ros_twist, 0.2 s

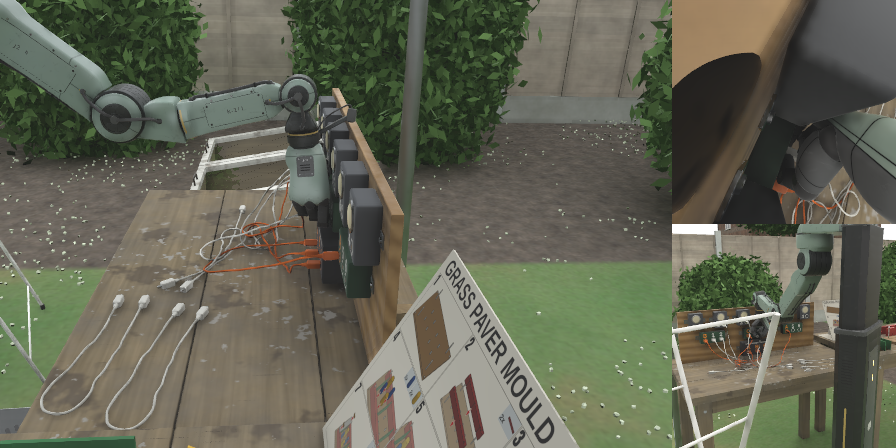R 666 -401 127, 46 32 -83, -52 -65 -55, 0, tips 16 44 127, 25 70 130, 8 54 76, -14 52 67. Base. Camera -85 -1376 613, 58 72 -38, 79 -62 3

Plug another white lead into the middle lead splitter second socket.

twist: {linear: {x: 0.008, y: -0.006, z: 0.000}, angular: {x: 0.00, y: 0.00, z: 0.00}}
gripper: {position: 0.000}
thumb: {thumb_x: 0.000, thumb_y: 0.000, thumb_z: 0.000}
index: {index_x: 0.000, index_y: 0.000, index_z: 0.000}
middle: {middle_x: 0.000, middle_y: 0.000, middle_z: 0.000}
ring: {ring_x: 0.000, ring_y: 0.000, ring_z: 0.000}
cmd_vel: {linear: {x: 0.000, y: 0.000}, angular: {z: 0.00}}
